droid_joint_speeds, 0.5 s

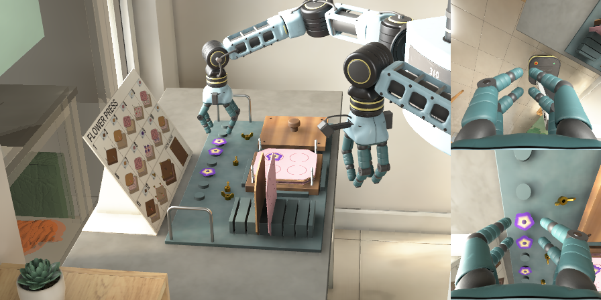R joints 94 72 -112 72 -83 73 23, 472 -528 70, 0 0 -100, -91 42 0, 44, tips 19 -30 131, 19 30 131, -19 30 132, -19 -30 131. L joints 115 66 -88 115 -70 108 -37, 392 260 316, 0 0 -100, 0 -100 0, 8, tips 19 12 131, 19 -12 131, -19 -12 131, -19 12 131. Torso joints 688. Base. Camera 931 1372 1028, -21 -86 -47, -96 27 -5

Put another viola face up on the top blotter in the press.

[-0.18, -0.11, -0.01, -0.15, 0.07, -0.17, -0.06, 0.60, 0.000, 0.000, 0.000, 0.000, 0.000, 0.000, 0.000, 0.000, 0.000, 0.000, 0.000, 0.000, 0.00, 0.00, 0.00, 0.00, 0.00, 0.00, 0.00, 0.93, 0.000, 0.000, 0.000, 0.000, 0.000, 0.000, 0.000, 0.000, 0.000, 0.000, 0.000, 0.000, 0.000, 0.000, 0.000, 0.000]
